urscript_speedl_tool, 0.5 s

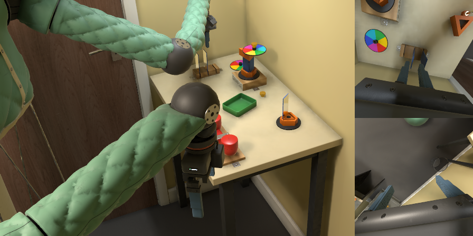R -21 685 710, 0 100 0, 24 0 97, 110. L 10 930 1845, 0 100 0, -95 0 -32, 24. Base. Camera 1072, -6 57 82, 99 11 0

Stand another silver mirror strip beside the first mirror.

speedl(in_tool([0.000, -0.001, 0.000, 0.00, 0.00, 0.00]), a=5) # right
rq_move(0) # right
speedl(in_tool([0.002, -0.004, 0.040, 0.01, 0.02, 0.00]), a=5) # left
rq_move(200) # left
set_base([0.000, 0.000, 0.000])
